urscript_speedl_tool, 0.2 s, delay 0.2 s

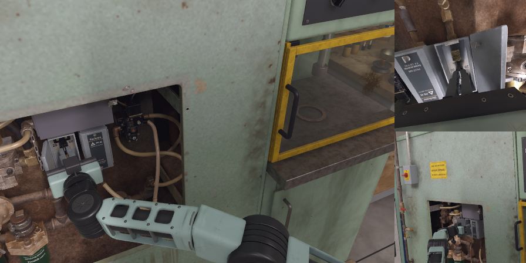R -323 552 685, -48 -1 88, -88 1 -48, 6. Camera 1593, 0 58 82, 100 0 0

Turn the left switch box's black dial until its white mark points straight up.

speedl(in_tool([0.002, 0.000, -0.003, 0.00, 0.01, 0.01]), a=5)
rq_move(208)
